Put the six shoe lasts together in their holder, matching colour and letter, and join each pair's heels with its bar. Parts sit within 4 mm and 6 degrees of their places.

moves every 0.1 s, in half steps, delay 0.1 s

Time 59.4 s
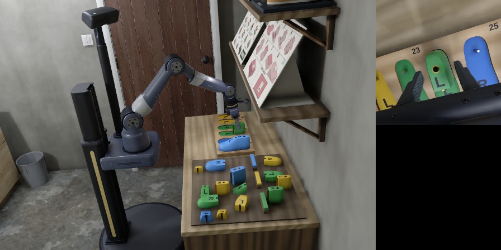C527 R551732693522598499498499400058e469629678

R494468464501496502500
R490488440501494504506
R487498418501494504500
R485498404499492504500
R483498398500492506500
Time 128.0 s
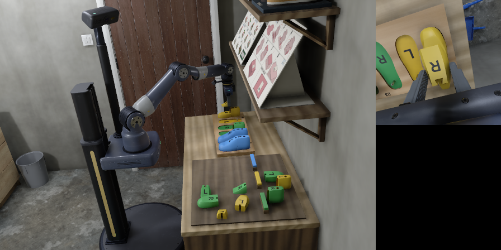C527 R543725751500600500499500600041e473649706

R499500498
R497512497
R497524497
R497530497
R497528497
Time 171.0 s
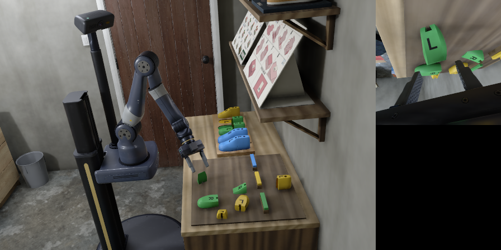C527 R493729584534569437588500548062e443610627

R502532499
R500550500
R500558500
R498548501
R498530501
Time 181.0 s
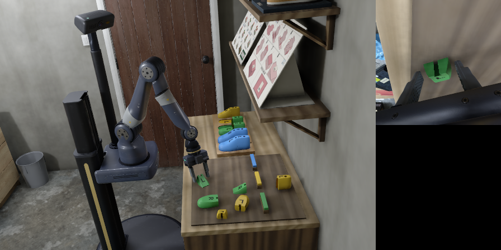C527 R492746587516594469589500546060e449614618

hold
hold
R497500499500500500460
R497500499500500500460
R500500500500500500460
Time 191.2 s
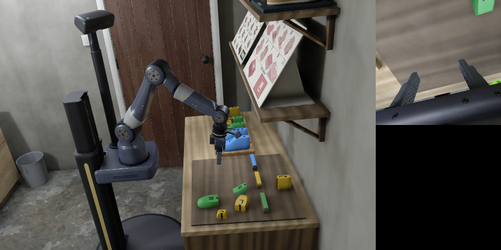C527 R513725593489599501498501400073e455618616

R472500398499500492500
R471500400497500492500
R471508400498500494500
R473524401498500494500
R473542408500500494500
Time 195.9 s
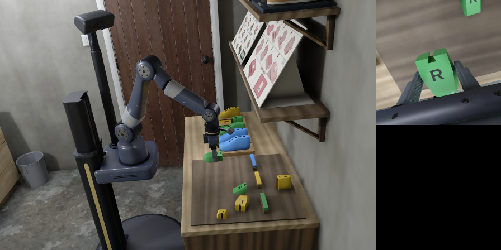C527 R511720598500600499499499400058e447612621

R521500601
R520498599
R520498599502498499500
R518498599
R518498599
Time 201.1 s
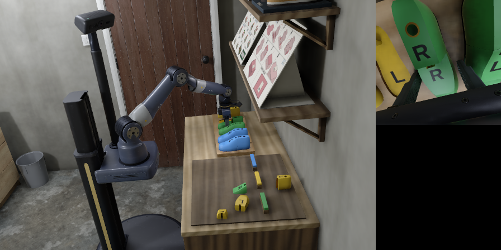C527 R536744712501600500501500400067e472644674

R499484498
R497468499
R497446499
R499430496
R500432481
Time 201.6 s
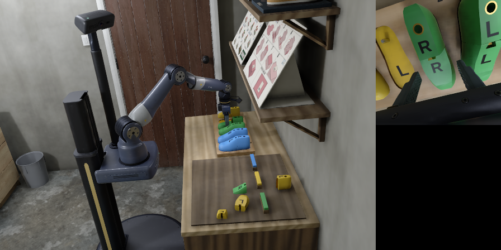C527 R536734712501600500501500400067e469640672

R500444462500500500495
R500466437
R499488416
R501498403
R502498398500502500500
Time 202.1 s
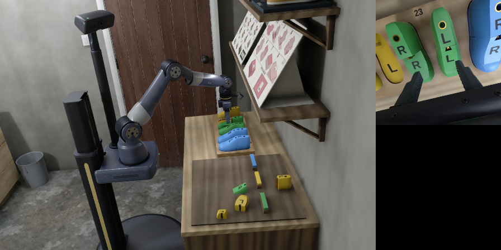C527 R536726694501600500501500400062e466631662

R502496398
R501498396
R499498397
R501498396
R501498396
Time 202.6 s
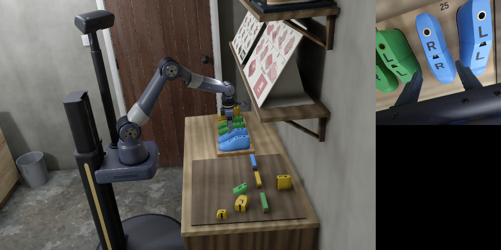C527 R537726669501600500500500400062e465626651

R502498398
R501498396500502500500
R500500399
R501498396
R502498398
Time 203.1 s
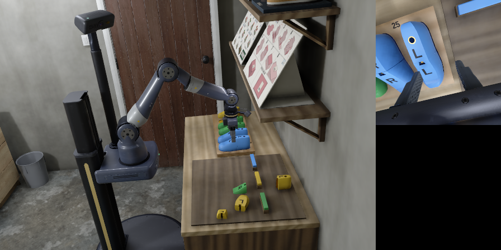C527 R537726641501600501499501400062e465623638

R502498398
R502498398
R502498398
R502500398498502501500
R500500399
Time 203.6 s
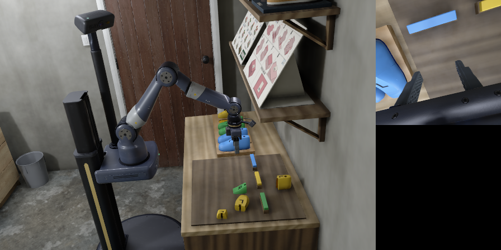C527 R538726613501600501499501400062e465624626

R501498396
R502498398
R502502400
R501512401
R501526403500502500500
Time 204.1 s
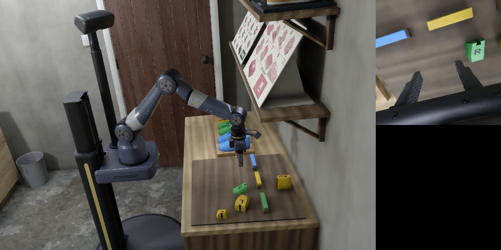C527 R539727583501600500498500400062e468630610

R502540411
R501548420
R500540443
R498526469
R498512488
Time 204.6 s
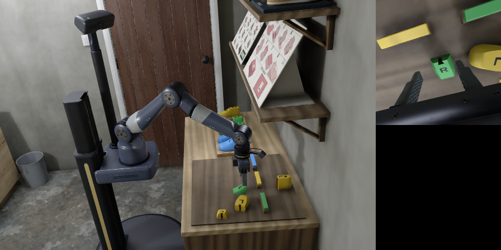C527 R539737565500600501498501400062e472640600

hold
hold
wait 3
R499498503
R499498504
hold
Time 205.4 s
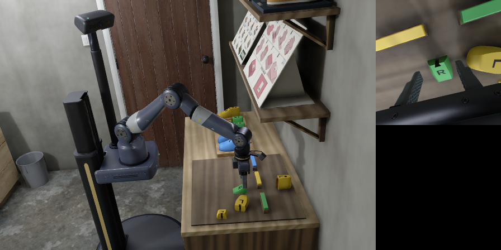C527 R539738564500600500498500400062e473641599

R498498501
hold
R498502501
R497522499
R497542497
R497546497
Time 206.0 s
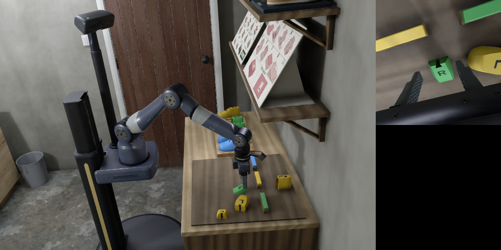C527 R539740564501600500498500400062e473642599

R500534500
R498518501
R498508501
hold
hold
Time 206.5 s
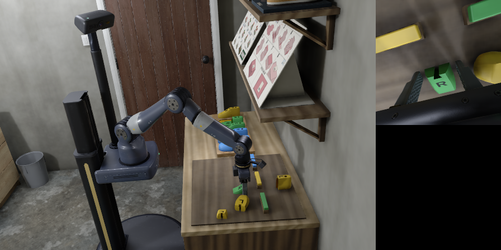C527 R539748564500600500498500400062e475646598

R498498501500500500460
R498498501500500500460
R498498501500500500460
R498498501500500500460
R498498501500500500490
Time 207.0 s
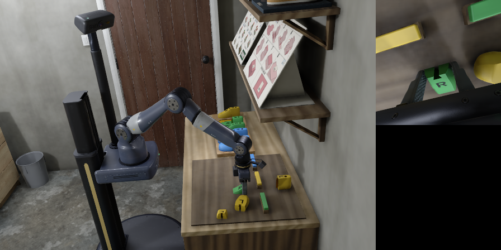C527 R539748564500600500498500400046e475646598

R498498501500500500490
R498498501500500500490
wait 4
R499482503
R498464507
R500442525
R499428547
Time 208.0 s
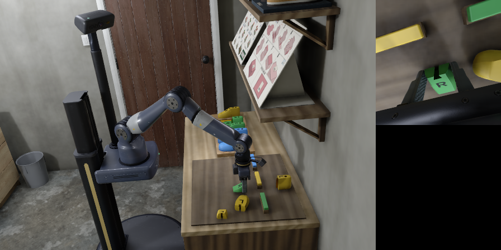C527 R539743565500600500497500400046e473642600

R499424566
R498426577
R499436585
R500448589
R500468595500498500500
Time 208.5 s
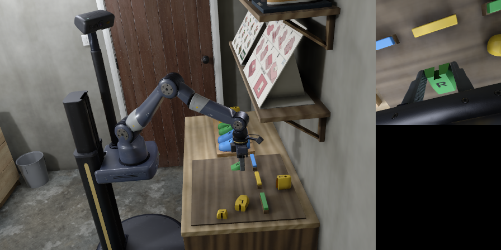C527 R539726582500600500498500400046e468631610

R500484601
R499496604
R500498601
R499498599
R500498601502500499500
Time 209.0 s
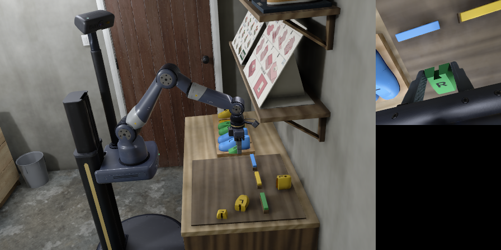C527 R540722613500600500498500400046e466625626

R500500601
R499500604
R500498601
R499496599
R499498599
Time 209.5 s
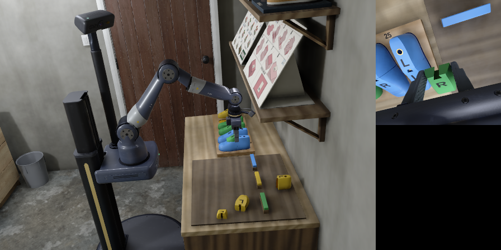C527 R541722638500600500498500400046e466624636

R500500601
R500500601
R500498601
R498498602502498499500
R499498599
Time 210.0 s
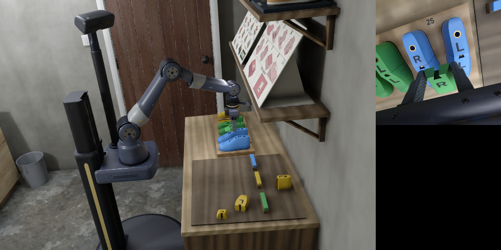C527 R541722669500600500498500400046e467628651

R499498599
R500498601
R500498601
R499498597
R499500591
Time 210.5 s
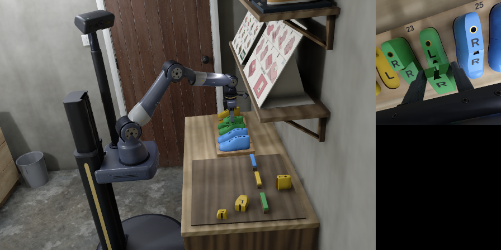C527 R542722697500600500499500400046e470636665

R499500580
R500506557
R500510532
R499506511
hold
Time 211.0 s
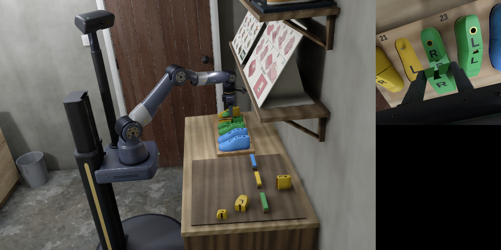C527 R542724713500600501499501400046e472642672

R497498499
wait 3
R499498496
R498498494
hold
hold
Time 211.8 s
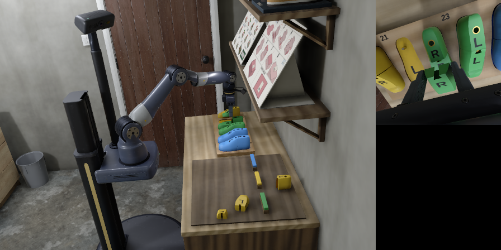C527 R542724713500600501499501400046e471642672

hold
R497508497
R495522497
R497528499
R497528499
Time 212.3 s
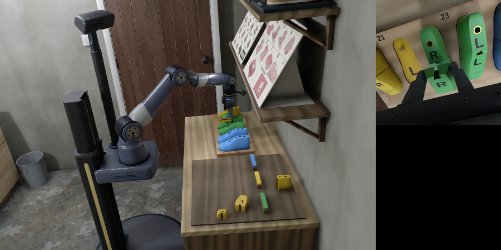C527 R542727713500600501499501400046e472643672

R499524498
R499522498
R499524498
R499526498
R497522499
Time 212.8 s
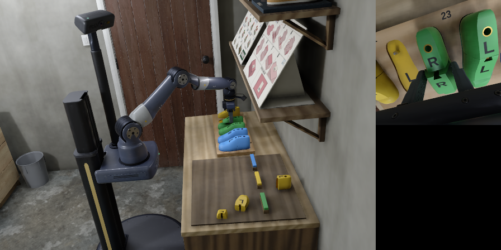C527 R542735713500600501499501400046e473646673

R497516497
hold
hold
hold
R497498499500500500512
hold
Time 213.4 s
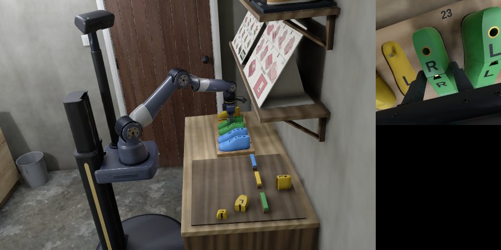C527 R542738713500600501499501400046e474647673

hold
R499498498
R499490498
R499478498
R499460498
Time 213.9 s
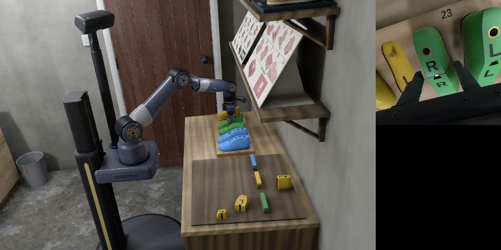C527 R542737713500600501499501400058e474646673

R499442496
R503442482499500498500
R509460463499500496500
R515482438501500496500
R521492417500500494500
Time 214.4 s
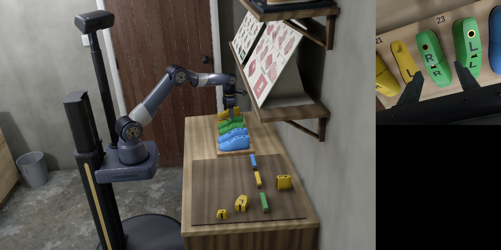C527 R544725708502600500499500400058e472640668

R525494403499500492500
R525498399499500492500
R525498399499500492500
R527498398499500492500
R526498396499500492500
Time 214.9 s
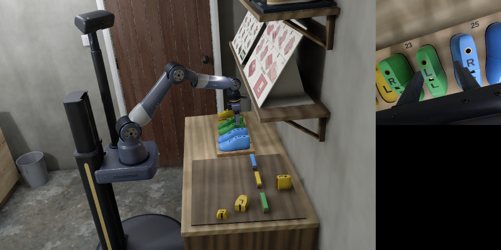C527 R550725684509600500499500400058e471634658

R525498399499500492500
R526498401499502492500
R526498401499502492500
R525496399499500492500
R526496396499500492500
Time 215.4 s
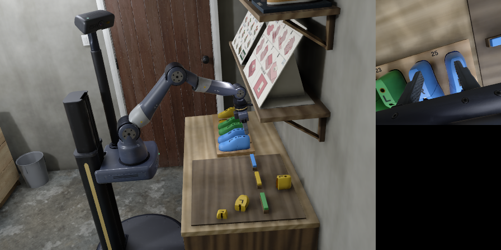C527 R558725657516599500499500400058e473632645

R527498398499500492500
R525498399499500492500
R526498401499500492500
R526498401499500492500
R526498401499500492500
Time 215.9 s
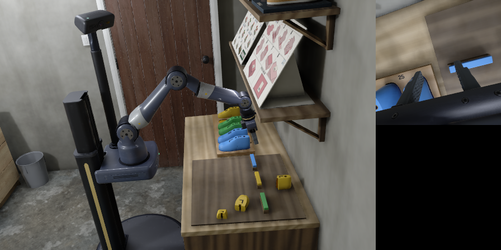C527 R565725629523597500499500400058e475633632

R527498398499502492500
R527498398501502491500
R527498398501500489500
R525498399499500490500
R526498401499500492500
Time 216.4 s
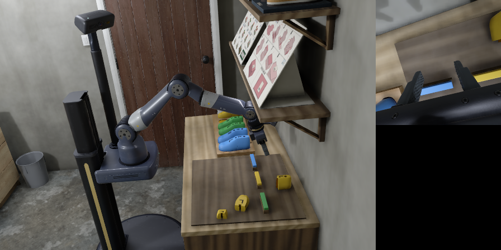C527 R573724598532595500499500400058e478640616

R526498401499500492500
R527498398499502492500
R525504405499502492500
R523518412499500492500
R517526431
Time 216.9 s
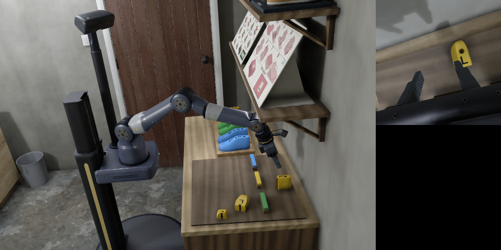C527 R580725574538593500498500400058e482651604

R511526456499500496500
R506516479499500496500
R502506493
hold
R498498501
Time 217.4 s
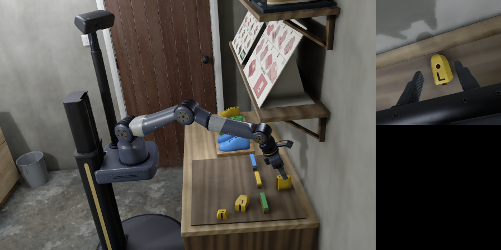C527 R583730563541591499498500400058e484661598

hold
hold
hold
R497498503
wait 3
R498512501
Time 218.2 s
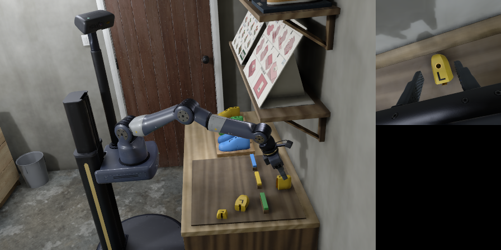C527 R583730563541591499498500400058e484660598

R498530501
R498550501
R498556501
R496546501
R498530501500502500460
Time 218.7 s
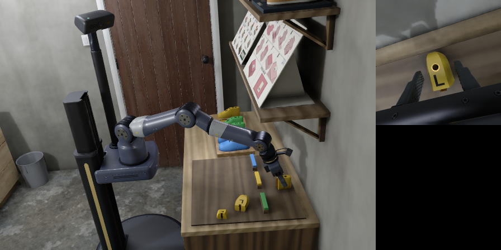C527 R583741563541591499498500400058e485665598

R498514501500502500460
R498504501500500500460
R498500501500498500460
R498500501500500500490
R498500501500500500490
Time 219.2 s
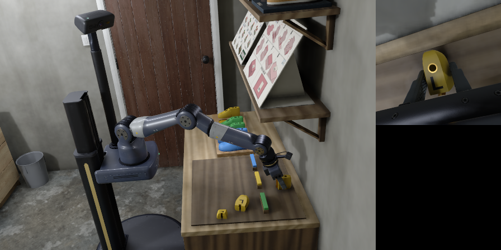C527 R583744563541591499498500400042e486667598

R498500501500500500490
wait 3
R498484501
R497464505
R494434521
R491418541
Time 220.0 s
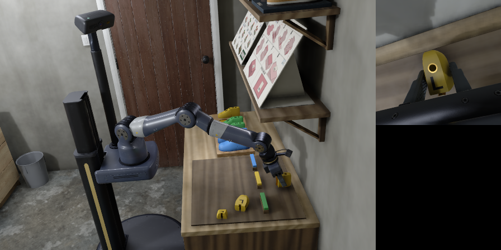C527 R583740564540591499498500400042e485665598

R487416563
R484424577
R480438587
R481450595
R479470602
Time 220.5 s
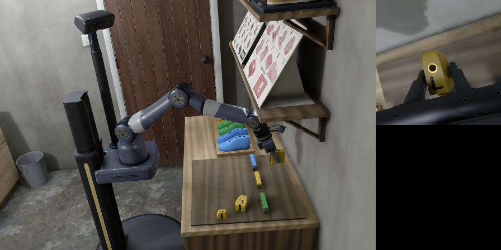C527 R579720584541591499498500400042e479645608

R478488604
R478498604
R478498604500498500500
R479498606
R478496604
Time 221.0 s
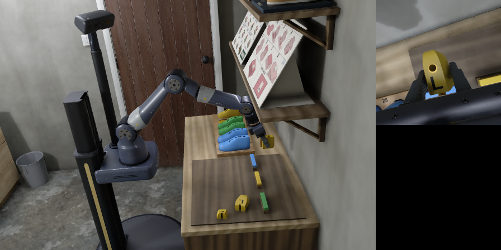C527 R574718612541591499499499400042e474633623

R478498604
R478498604
R478498604
R478498604
R478498604
